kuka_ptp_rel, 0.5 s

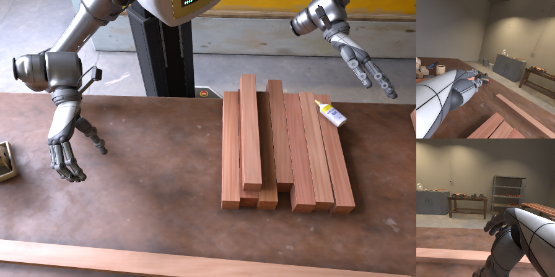R joints -23 41 57 133 -137 74 -124, 397 -583 225, 64 3 -77, 42 -85 31, 83, tips 11 2 134, 25 100 135, 6 101 135, -11 102 131. L joints 48 34 -47 119 13 -69 109, 678 -4 264, 33 -72 -61, -94 -30 -16, 39, tips 30 -104 101, 28 -154 106, 5 -165 110, -19 -157 105. Torso joints 679. Camera 869 -648 899, -41 38 -83, 68 73 0

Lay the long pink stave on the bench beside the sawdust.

R: PTP_REL {A1 13.43, A2 14.06, A3 -18.33, A4 -8.74, A5 -17.54, A6 7.82, A7 -2.77}
R: GRIP(83.6)
L: PTP_REL {A1 19.80, A2 -6.47, A3 -5.44, A4 -12.92, A5 14.66, A6 -14.12, A7 -7.13}
L: GRIP(40.0)
L: SET_index({index_x 0.2, index_y 0.7, index_z 1.2})
